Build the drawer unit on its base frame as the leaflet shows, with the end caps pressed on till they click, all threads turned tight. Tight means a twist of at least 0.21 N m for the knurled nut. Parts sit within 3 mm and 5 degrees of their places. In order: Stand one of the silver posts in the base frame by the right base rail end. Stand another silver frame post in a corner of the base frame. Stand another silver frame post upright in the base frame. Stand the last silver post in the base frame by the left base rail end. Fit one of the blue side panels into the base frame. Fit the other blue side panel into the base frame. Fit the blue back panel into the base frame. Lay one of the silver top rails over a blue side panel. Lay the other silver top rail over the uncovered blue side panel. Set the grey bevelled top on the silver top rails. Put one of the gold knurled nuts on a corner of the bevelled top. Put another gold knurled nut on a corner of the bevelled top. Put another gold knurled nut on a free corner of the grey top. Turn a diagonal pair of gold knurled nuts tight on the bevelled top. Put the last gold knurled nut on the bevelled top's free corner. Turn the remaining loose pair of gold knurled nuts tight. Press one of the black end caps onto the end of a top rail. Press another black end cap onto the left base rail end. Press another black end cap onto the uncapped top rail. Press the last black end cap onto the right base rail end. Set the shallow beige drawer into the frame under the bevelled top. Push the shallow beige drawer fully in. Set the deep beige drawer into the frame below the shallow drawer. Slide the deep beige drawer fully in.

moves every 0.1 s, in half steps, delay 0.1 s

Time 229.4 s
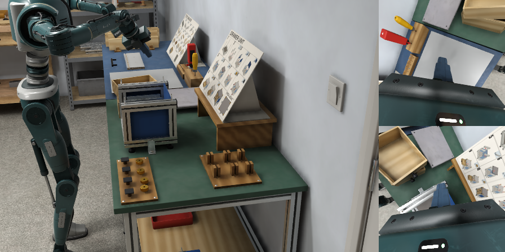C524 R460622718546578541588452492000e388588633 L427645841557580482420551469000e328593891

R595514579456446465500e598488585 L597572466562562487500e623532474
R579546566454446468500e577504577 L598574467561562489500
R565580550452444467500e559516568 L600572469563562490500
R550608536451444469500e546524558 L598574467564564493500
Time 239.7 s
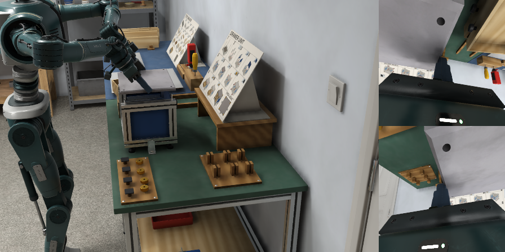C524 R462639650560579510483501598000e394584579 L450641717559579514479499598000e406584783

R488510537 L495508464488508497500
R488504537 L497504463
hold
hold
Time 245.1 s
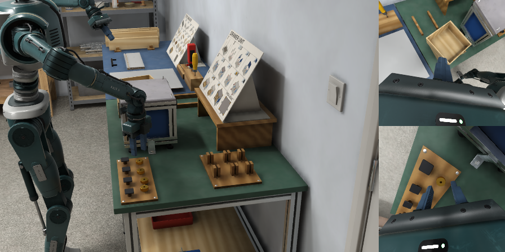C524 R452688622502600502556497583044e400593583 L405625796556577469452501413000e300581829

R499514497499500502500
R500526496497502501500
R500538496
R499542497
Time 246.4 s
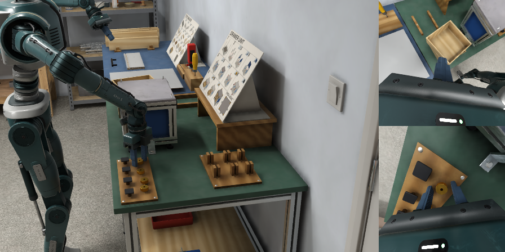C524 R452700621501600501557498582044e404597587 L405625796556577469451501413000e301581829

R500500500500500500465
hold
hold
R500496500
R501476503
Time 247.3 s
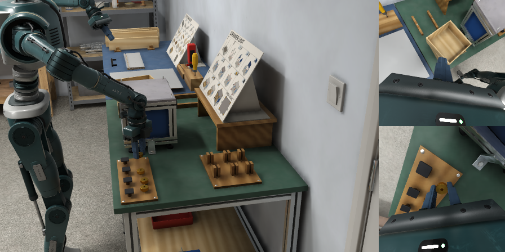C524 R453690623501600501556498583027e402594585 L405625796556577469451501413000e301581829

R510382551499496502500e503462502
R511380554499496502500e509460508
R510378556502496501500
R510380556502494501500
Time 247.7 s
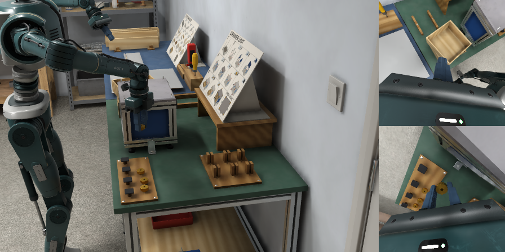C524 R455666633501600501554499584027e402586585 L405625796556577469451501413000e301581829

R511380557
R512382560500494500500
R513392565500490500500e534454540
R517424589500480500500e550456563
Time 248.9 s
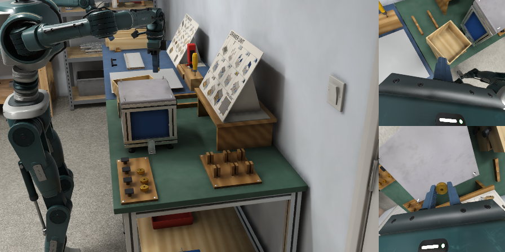C524 R466632694500600501506499600027e429572629 L405625796556577469451501413000e301581829

R522536604501468498500e510528608 L500500500
R516538569501478498500
R509538534501488498500
R506526509
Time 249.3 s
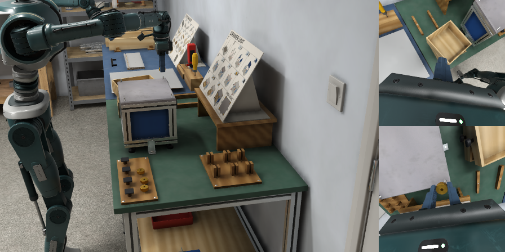C524 R470639715499600501483499599027e432578650 L405625796556577469451501413000e301581829

hold
R501502498
hold
hold
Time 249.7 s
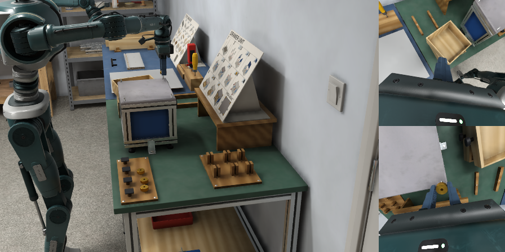C524 R470643717500600502482498598027e432580652 L405625796556577469451501413000e301581829

hold
R500502500
R498506499
R498508499
R498508499
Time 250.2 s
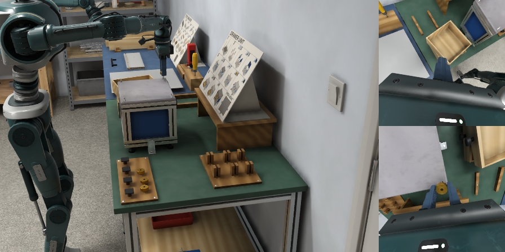C524 R470643716500600502482498598027e432580652 L405625796556577469451501413000e301581829

R500508500
R500510500
R500510500
R500510500
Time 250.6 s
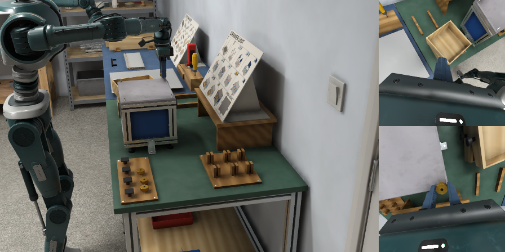C524 R470645716500600502482498598027e432581652 L405625796556577469451501413000e301581829

R500508500
hold
hold
R500502500500548500500
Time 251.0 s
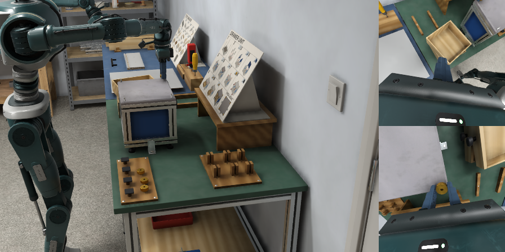C524 R470646716500600502482498598027e432582652 L405625796556577469451501413000e301581829

R500502500500596500500e498492499
R500502500500620500500
R500502500500622500500e499490502
R500502500500622500500
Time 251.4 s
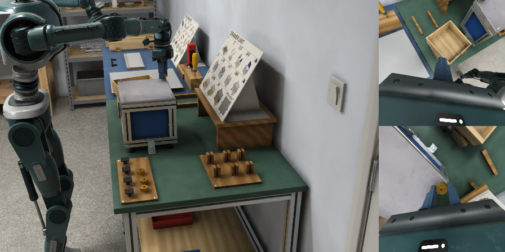C524 R470646716500600502545498589027e432581652 L405625796556577469451501413000e301581829

R500502500500622500500e500490504
R500502500500622500500
R500502500500616500500
R500502500500590500500e499492502
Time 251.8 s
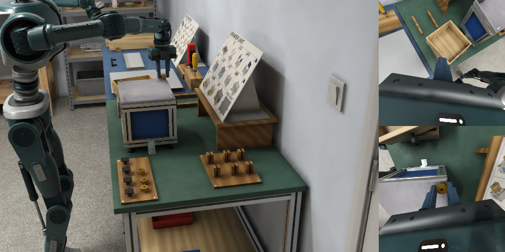C524 R470646716500600502597499523027e432579652 L405625796556577469451501413000e301581829

R500502500500560500500
R500502500500544500500
R500502500500540500500
R500502500500540500500
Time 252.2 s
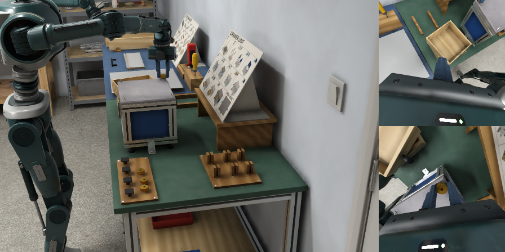C524 R470646716500600502598500480027e431578652 L405625796556577469451501413000e301581829

R500502500500546500500e498490503
R500502500500572500500
R500502500500602500500
R500502500500618500500e498490503
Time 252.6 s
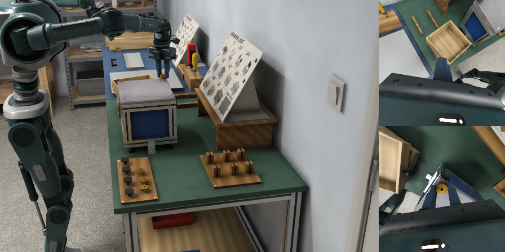C524 R470647716500600502580501440027e431577653 L405625796556577469451501413000e301581829

R500502500500622500500
R500502500500622500500e497486508
R500502500500622500500
R500502500500620500500
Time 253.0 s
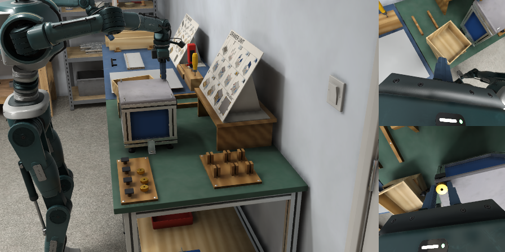C524 R470647717501600502506502400027e431574654 L405625796556577469451501413000e301581829

R500502500500622500500e496486510
R500502500500622500500
R500502500500622500500
R500502500500622500500e495486511
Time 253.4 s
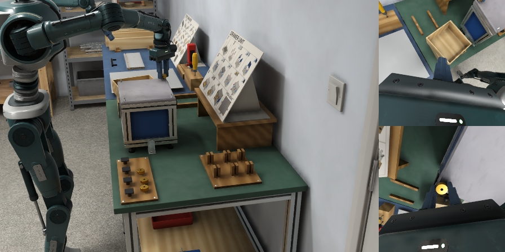C524 R470647717501600502428502431027e430572655 L405625796556577469451501413000e301581829

R500502500500622500500
R500502500500622500500e493480515
R500502500500614500500
R500502500500574500500
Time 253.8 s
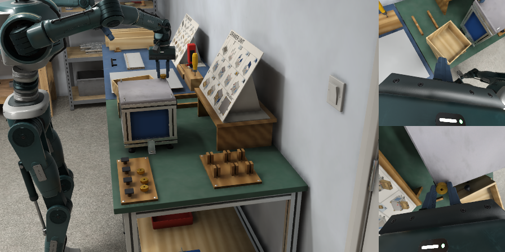C524 R470647717500600502401500510027e429568657 L405625796556577469451501413000e301581829

R500502500500530500500
hold
hold
R500502500500498500517
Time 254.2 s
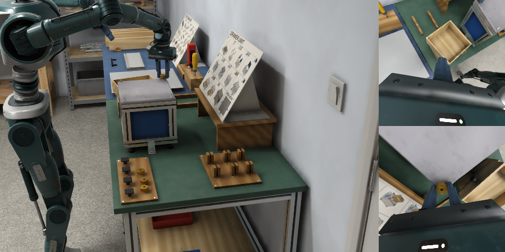C524 R470647717500600502405500533027e428567658 L405625796556577469451501413000e301581829

hold
hold
hold
R501496498
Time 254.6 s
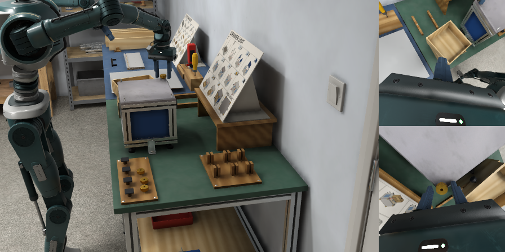C524 R470647717500600502405500532044e428567658 L405625796556577469451501413000e301581829

R501478498
R499458490500498500500
R494454454500488500500
R488462414500478500500e492458415
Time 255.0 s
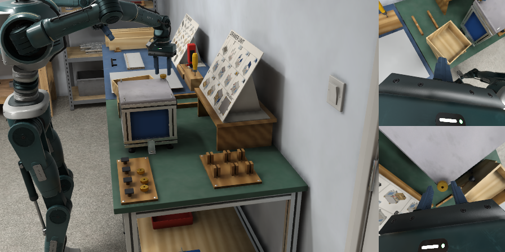C524 R470641715500600502405500531044e428565657 L405625796556577469451501413000e301581829

R485472384500470500500e487460390
R483478373500466500500e479468383
R482480371499464502500e475486375
R481480372499464502500e471506373
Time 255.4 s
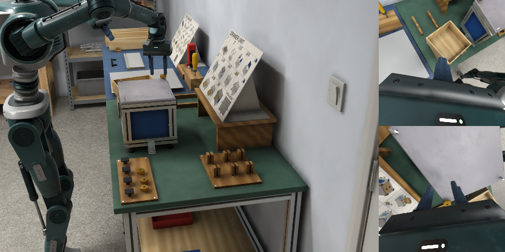C524 R467636691501600502400501509044e425557636 L405625796556577469451501413000e301581829

R481480372499462502500e464526369
R482488371499464502500e456532378
R485514377499464502500e456542394
R486544387500462500500e459556408
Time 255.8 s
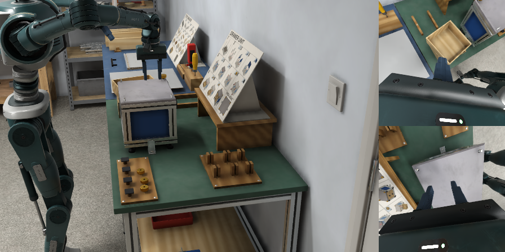C524 R463633665501600502401502483044e417561610 L405625796556577469451501413000e301581829

R487572397500462500500
R489586405499464502500e466562438
R488592410497466501500e466560448
R487594409498466499500
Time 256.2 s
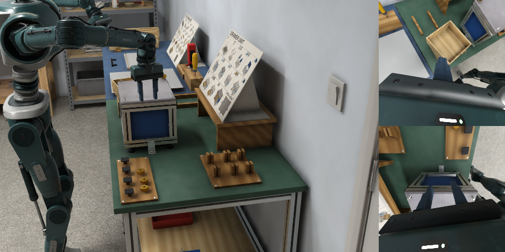C524 R461648643501600502409502458044e409573593 L405625796556577469451501413000e301581829

R488594407500464500500
R488594407500464500500e465548466
R489592408500464500500e467548470
R488592410500464500500e471538479
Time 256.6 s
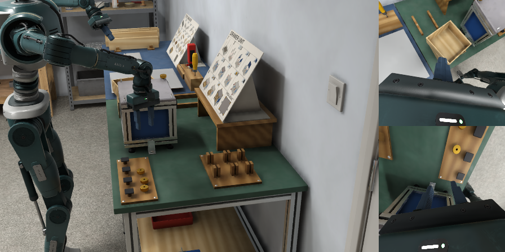C524 R458667624501600501423502436044e401583584 L405625796556577469451501413000e301581829

R488586414500466500500e476528485
R490578423498470499500e481530488 Le502508501
R492556441498478499500
R494538461500484500500
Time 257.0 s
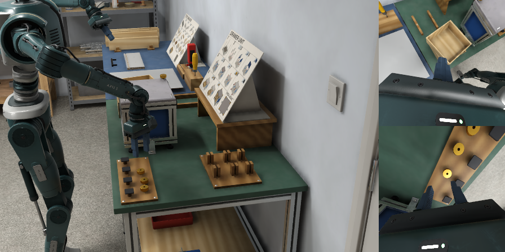C524 R456684607502600501439501421044e396591580 L405625796556577469451501413000e301582829

R498520480
hold
hold
hold
hold
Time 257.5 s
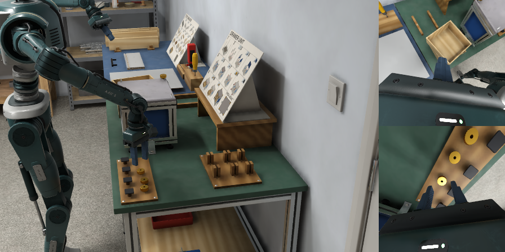C524 R455688603501600501443501418044e396593580 L405625796556577469451501413000e301582829

R500514500
R498528499
R498540499
R500544500
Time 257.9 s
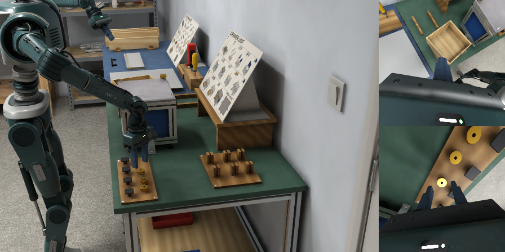C524 R455692603501600501443501418044e397593581 L405625796556577469451501413000e301582829

R500538500
R500530500
R500516500
hold
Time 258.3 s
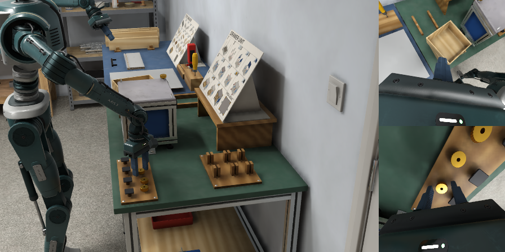C524 R455699603501600501443501418044e400597583 L405625796556577469451501413000e301582829

hold
hold
R498500499500500500460
R500500500500500500460
R500500500500500500462
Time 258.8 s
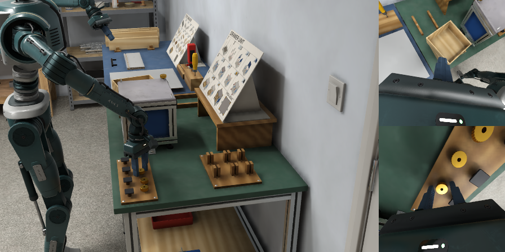C524 R455700603501600501443501418034e400597583 L405625796556577469451501413000e301582829

hold
hold
hold
R499488502500498500500
R500466504500494500500
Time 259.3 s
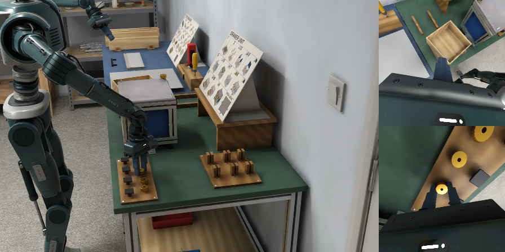C524 R455699603501600501443501418027e400597583 L405625796556577469451501413000e301582829

R498446515500478500500
R492438531500452500500e487474487
R488438545500432500500 Le503498499
R487436551500420500500
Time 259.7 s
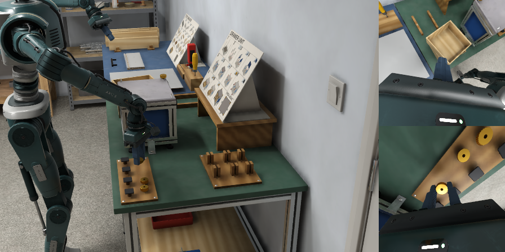C524 R454689607502600501464501407027e397593581 L405625796556577469451501413000e301582829

R485434554502414501500
R484432556501412503500
R484432556499412502500
R485432557500412500500
